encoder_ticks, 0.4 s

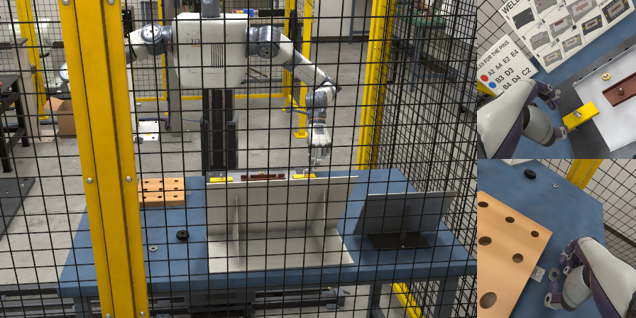R joints 48 61 -89 102 30 -29 63, 495 -248 6, -4 17 -98, 98 21 0, 19, tips 16 23 106, 17 71 107, 6 43 74, -10 40 66, -21 39 59. L joints -34 44 25 129 38 -65 27, 373 412 121, 1 -7 -100, -98 -21 0, 35, tips 15 -22 124, 24 -72 125, 6 -72 125, -10 -40 66, -22 -39 59. Torso joints 800. Base. Camera 2083 357 910, -90 -11 -42, -12 99 0
2597,2740,1041,3205,2385,1721,2761,19,16,23,106,17,71,107,6,43,74,-10,40,66,-21,39,59,1662,2550,2333,3516,2482,1310,2352,35,15,-22,124,24,-72,125,6,-72,125,-10,-40,66,-22,-39,59,800,0,0,2048

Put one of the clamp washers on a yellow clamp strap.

2579,2725,1046,3181,2367,1734,2769,21,16,22,107,17,72,107,6,44,75,-10,40,67,-21,39,59,1664,2551,2331,3515,2482,1309,2352,35,14,-22,124,24,-72,125,6,-72,125,-10,-40,66,-21,-39,60,800,0,0,2048
